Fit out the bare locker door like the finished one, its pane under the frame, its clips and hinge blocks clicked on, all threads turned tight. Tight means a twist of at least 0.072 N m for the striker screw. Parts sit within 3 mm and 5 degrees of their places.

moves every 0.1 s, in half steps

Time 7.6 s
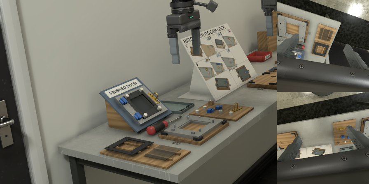C515 R620569655500600500442500418110e675467677 L528564561500600500442500418110e569487513

hold
B502500504
B508500516
B515500532
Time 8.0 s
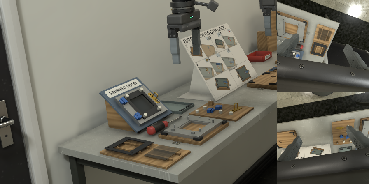C515 R616569655500600500445500416110e672467677 L528564557500600500445500417110e569487511

L495502498 B522501546
B527501557
R494500496 B531502565
L499502498 B533502569
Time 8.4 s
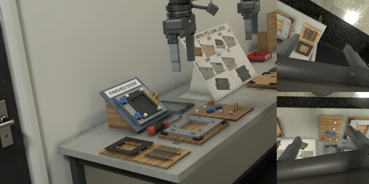C515 R593569647500600500461500408110e647467679 L524564535500600500461500408110e573487498

B534502568
R502500499 L504498498 B533502565
B528502559
B523501548
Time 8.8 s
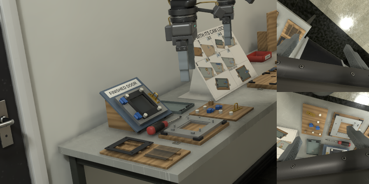C515 R570569635500600500479500402110e616467677 L525564511500600500479500402110e581487485

R504498500 L504498500 B517501535
L503498503 B510501520
R506498504
R505498507 L502496506
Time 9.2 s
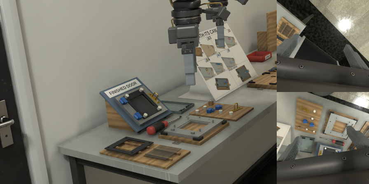C515 R565569631500600500484500401110e605467674 L525564505500600500484500401110e583487480

hold
hold
hold
B500500500
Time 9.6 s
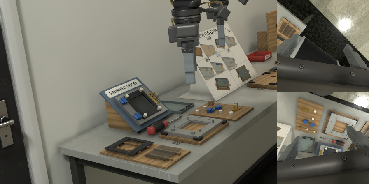C515 R566569631500600500484500401110e606467675 L525564506500600500484500401110e583487481

hold
L504496498503498501500
L505494496505496502500
L508492492507494501500
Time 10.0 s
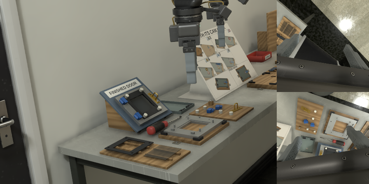C515 R566569632500600500484500401110e606467675 L526563505499600503486503401110e584487479

L511492489512492502500e525504476
L512490486514490503500e535506470
L516488487517488504500e539510464
L518486486521488504500e544518455
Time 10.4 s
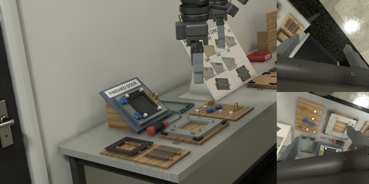C515 R566569631500600500484500401110e606467675 L529561503496599514494513401110e591489473

L521486487526486504500e547524452
L521488489529486503500e550532449
L523490492532488504500e551538446
L523490497534488503500e553548445
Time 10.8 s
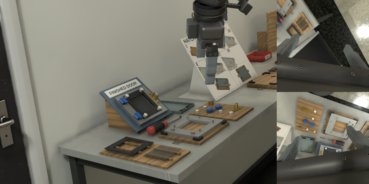C515 R566569631500600500484500401110e606466675 L533559501491593535502535406110e601495462

L524490505538490503500e550558444
L523488512540492503500e546568446
L523488518544496501500e539576449
L522488526546500502500e532588452
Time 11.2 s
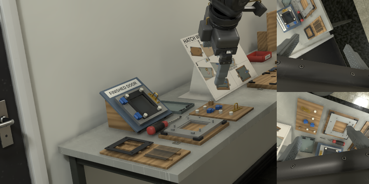C515 R566569631500600500484500401110e606467675 L538556503487578561506562422110e611509451

L521484535548504501500e523594458
L521482543548510501500e509598466
L518482549546516502500e495602472
L510494550542520506500e479604481
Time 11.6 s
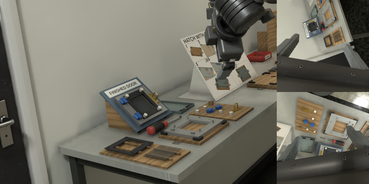C515 R566569631500600500484500401110e606466675 L542553513492553585499585447110e614530443

L496520547533520512500e465604493
L480552550523522518500e449602502
L469574561514524527500e432594514
L467584575507526532500e421584523
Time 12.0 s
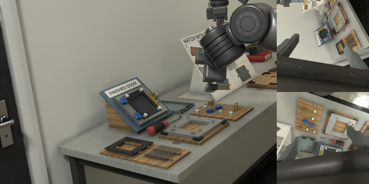C515 R566569631500600500484500401110e606466675 L538565524501539592477590463110e603551443

L471580590503530533500e412568533
L478574603497534534500e404550545
L486570610494538537500e399536554
L495564611490540539500e399520560
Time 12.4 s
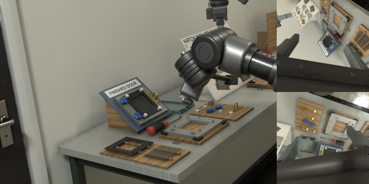C515 R566569631500600500484500401110e606466675 L534580547515542590445579472110e583563452

L502560608487544540500e400500566
L507556599483546542500e402484572
L510552589479548543500e411470577
L512548575477548544500e415458577
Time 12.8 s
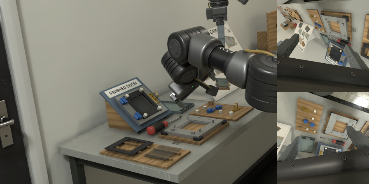C515 R566569631500600500484500401110e606466675 L535592567528560575417554488110e562561467

L510546561476550545500e427444579
L508544544473550544500e436438579
L502538530472548542500e446432577
L495532515471544540500e459428572
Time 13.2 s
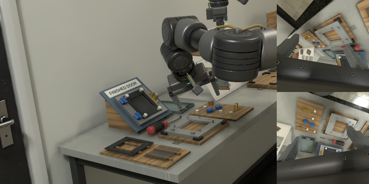C515 R566569631500600500484500401110e606467675 L536601576528581551404525513110e548549484

L488526503473544538500e467428566
L485524491472542536500e476432567
L479514485472538531500e484430559
L476508480473532529500e490436554
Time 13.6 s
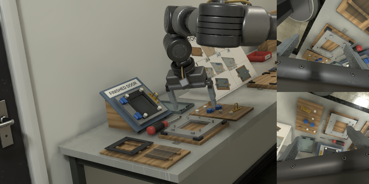C515 R566569631500600500484500401110e606467675 L532605574518595526408507538110e543534497

L475504478474530526500e495440550
L475500478475526524500e497448545
L477496477478522520500e500456537
L480494478482518514500e502466530
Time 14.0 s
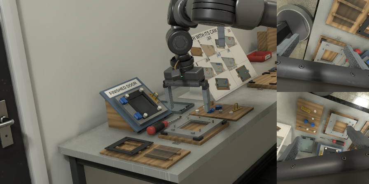C515 R566569631500600500484500401110e606466675 L527605569505600507416501554110e542523507

L484494483485514511500e503472523
L486494488489510509500e503478516
L492496492e502486510
L497498497497502503500
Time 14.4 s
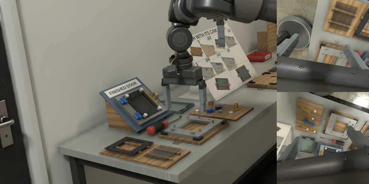C515 R566569631500600500484500401110e606466675 L525604566500600500419500559110e542518510

hold
L500500500500500500500
hold
R501500502500502500500 L500500500500500500483
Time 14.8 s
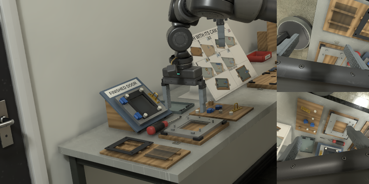C515 R566569631500600500484500401110e606466675 L524604566500600500420500560110e542518511

R500516515500516500500e482514523 L480510500e499496509
R497538534500534500500e459532548 L452522499e495498519
R495550545500550500500e444548567 L430540499e488516527
R492550549500560500500e446554568 L421556499e480536530
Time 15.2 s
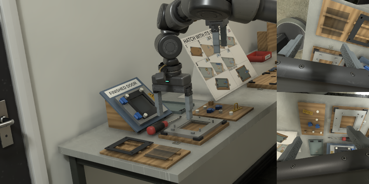C515 R565577638500600500457500410110e599472683 L514610566500600500420500560093e541519514

R493548546500564500500 L432572498e477556527
R497546540500566500500 L451582497e477568518
R501546539502566499500 L474580496e482560514
R498546542502564499500e470544543 L490566496
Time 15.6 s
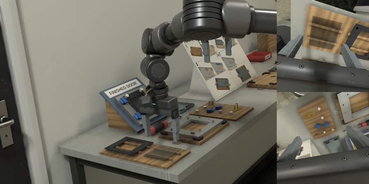C515 R564587647501600500420501440110e592480692 L505626565500600500420500560093e537531519

R497548545500556500500e471550549 L496542500
R496544543501544502500e480540539
R498528527501526502500e489522520
hold
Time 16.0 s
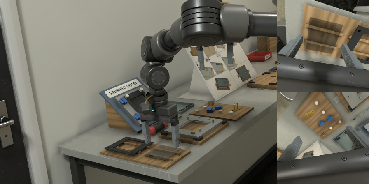C515 R564594655500600500407500463110e587489700 L504630566500600500420500560093e536534520

hold
R501498497500500500500
L500502500
L499510503
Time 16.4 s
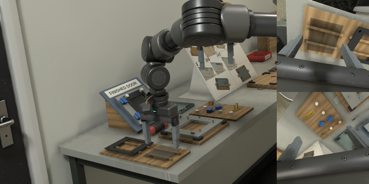C515 R564594654500600500407500464110e587489701 L504630565500600500420500560093e536534520

R501500502 L500520500
L500524500
L500524500
L500520500
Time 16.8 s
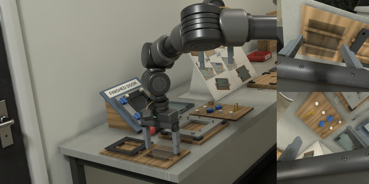C515 R564594654500600500407500463110e587489701 L504635566500600500420500560093e535537520

L500514500
L500506500
hold
hold
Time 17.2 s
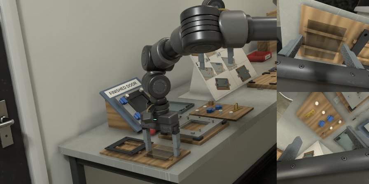C515 R564594654500600500407500463110e587489701 L504637566500600500420500560093e535539520

L500500500501500497482
hold
L500500500500500500500
hold
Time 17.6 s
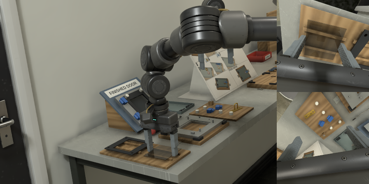C515 R564594654500600500407500463110e587489701 L504637566501600500420500560080e535539521

hold
hold
L500500500500500500494
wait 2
L511476515
L522452532
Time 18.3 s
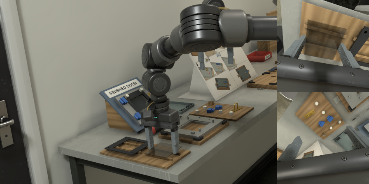C515 R564594654500600500407500463110e587489701 L505634568500600500420500560080e535538521

L536450559500502500500
L551466579
L558478591
L558486591500502500500e499490570
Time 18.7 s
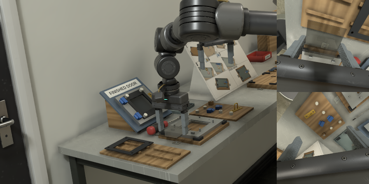C515 R564594654500600500407500463110e587489701 L516627584500600500420500560080e535533529

L558492591e501492575
L559494592500502500500
L559500592
L557504589
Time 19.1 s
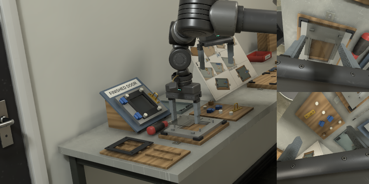C515 R564594654500600500407500463110e587489701 L528626604500600500421500561080e536533546

L546508574500502500500
L537512556
L520508531
hold
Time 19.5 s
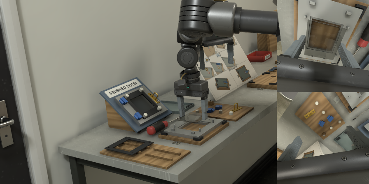C515 R564594654500600500407500463110e587489701 L535628614500600500422500562080e537535557

L499500498
hold
hold
hold
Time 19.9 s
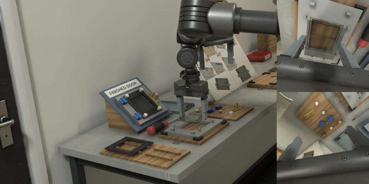C515 R564594654500600500407500463110e587489701 L535628613500600500422500562080e537535557

L501508502505500496500
L501516502511500491500
L500520500513500490500
L500520500513500490500
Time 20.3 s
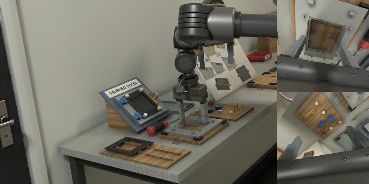C515 R564594654500600500407500463110e587489701 L535631614506600507422500562080e536539553

L501516502
L501512502
L500508500
L499504498
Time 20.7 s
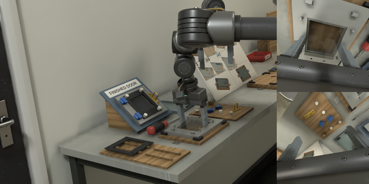C515 R564594654500600500407500463110e587489701 L535634614508599509422500562080e535542551

hold
L498500496
L497502497495500504500
L497502499492500508500
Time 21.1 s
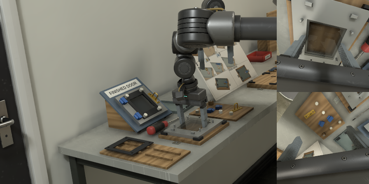C515 R564594654500600500407500463110e587489701 L534634613506600507422500562080e535542551

L500500500493500505500
hold
hold
hold
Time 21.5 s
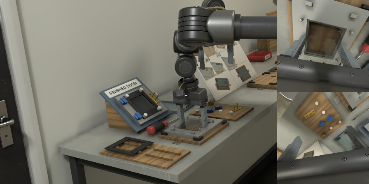C515 R564594654500600500407500463110e587489701 L534634613504600505422500562080e536541553

hold
L500500500500500500510
L500500500500500500508
hold
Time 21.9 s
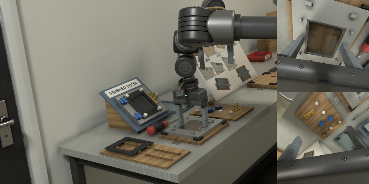C515 R564594654500600500407500463110e587489701 L534634613504600505422500562090e536541553

hold
hold
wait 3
L484482487498500501500e501476491
L462466473
